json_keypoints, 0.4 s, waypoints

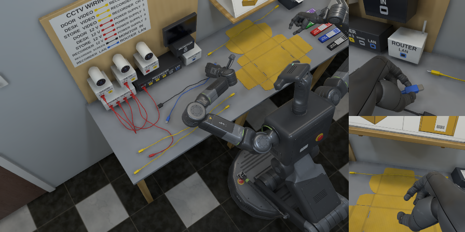R 463 -300 1056, 11 46 -88, 97 -24 0, 14, tips 14 27 124, 15 67 125, 7 44 74, -10 40 66, -21 39 59. L 617 74 857, 42 -52 -75, -80 -60 -3, 3, tips 16 -34 124, 16 -59 125, 7 -45 63, -10 -43 56, -22 -42 51. Base. Camera -127 793 2246, 39 -23 -89, -55 -83 -3
{"right": {"points": [449.8, -354.8, 1161.4, 446.9, -295.5, 1055.8, 479.6, -303.7, 1055.6], "thumb": [14.3, 26.7, 124.3], "index": [15.2, 67.3, 125.1], "middle": [6.6, 43.8, 74.1], "ring": [-9.7, 40.4, 66.2], "little": [-20.9, 38.8, 59.3]}, "left": {"points": [566.9, 136.6, 946.5, 608.0, 67.6, 856.6, 626.0, 81.2, 857.3], "thumb": [16.1, -34.2, 124.2], "index": [15.9, -58.7, 125.5], "middle": [6.7, -44.7, 63.4], "ring": [-10.0, -42.9, 56.3], "little": [-21.7, -41.7, 51.1]}, "base": [0.0, 0.0, 0.000]}

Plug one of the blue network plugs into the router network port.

{"right": {"points": [449.8, -355.0, 1161.3, 447.1, -295.9, 1055.6, 479.2, -303.9, 1055.5], "thumb": [14.5, 26.8, 124.3], "index": [15.1, 67.0, 125.1], "middle": [6.6, 43.6, 74.0], "ring": [-9.7, 40.5, 66.3], "little": [-20.6, 38.7, 59.2]}, "left": {"points": [550.0, 138.7, 942.6, 612.4, 86.0, 854.1, 623.9, 102.3, 854.8], "thumb": [17.2, -42.0, 122.2], "index": [16.6, -51.2, 123.4], "middle": [6.1, -44.7, 63.8], "ring": [-10.1, -42.3, 56.4], "little": [-21.4, -41.6, 51.0]}, "base": [-0.1, -0.1, 0.000]}
